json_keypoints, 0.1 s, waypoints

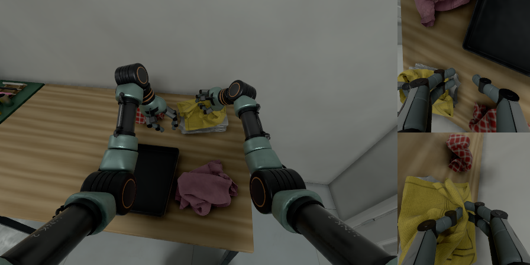R 756 -7 918, 54 57 -62, 70 11 71, 0, tips 0 -8 142, 12 8 145, -12 8 145. L 622 120 914, 5 -30 -95, -15 94 -31, 31, tips 0 25 146, 12 -23 147, -12 -23 147. Base. Head 0 49. Camera 133 0 1442, 66 0 -75, 0 -100 0
{"right": {"points": [691.4, -75.1, 993.0, 749.4, -8.2, 911.4, 763.3, -5.9, 925.6], "thumb": [0.0, -7.8, 142.4], "index": [11.5, 8.1, 144.9], "middle": [-11.5, 8.4, 145.3]}, "left": {"points": [616.0, 156.4, 1027.9, 618.2, 143.8, 905.9, 626.0, 95.9, 921.6], "thumb": [0.0, 24.6, 145.7], "index": [11.5, -23.4, 146.5], "middle": [-11.5, -23.5, 146.7]}, "base": [0.0, 0.0, 0.000], "head": [-0.001, 0.851]}

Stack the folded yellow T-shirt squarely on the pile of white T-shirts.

{"right": {"points": [689.9, -75.7, 976.9, 747.4, -8.2, 895.4, 761.3, -5.9, 909.6], "thumb": [0.0, 11.3, 131.4], "index": [11.5, -8.9, 136.7], "middle": [-11.5, -9.1, 137.0]}, "left": {"points": [615.7, 156.5, 1027.6, 617.7, 143.1, 905.8, 625.6, 96.2, 921.3], "thumb": [0.0, 24.1, 145.7], "middle": [-11.5, -22.7, 146.6]}, "base": [-0.2, 0.6, 0.000], "head": [-0.001, 0.863]}
